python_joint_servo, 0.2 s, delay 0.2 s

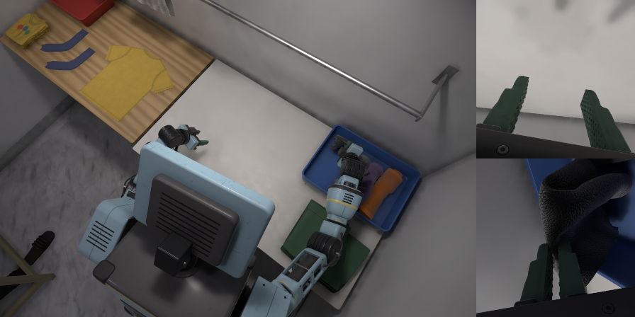R joints 77 23 -29 52 41 -47 -83, 791 -316 143, 78 15 -61, -62 10 -78, 8. L joints 40 29 -5 116 39 -93 -2, 529 289 134, 52 -22 -82, 40 92 0, 56. Torso joints 447. Base. Camera 169 -157 1267, 29 20 -94, 47 -88 -5
right.servo_j([1.338, 0.394, -0.507, 0.912, 0.710, -0.813, -1.446])
right.gripper.move(0.008)
left.servo_j([0.707, 0.502, -0.090, 2.020, 0.680, -1.625, -0.037])
left.gripper.move(0.056)
torso.move(0.447)
base.move(0.000, 0.000, 0.000)

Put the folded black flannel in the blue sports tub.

right.servo_j([1.223, 0.456, -0.503, 1.118, 0.689, -0.919, -1.339])
right.gripper.move(0.006)
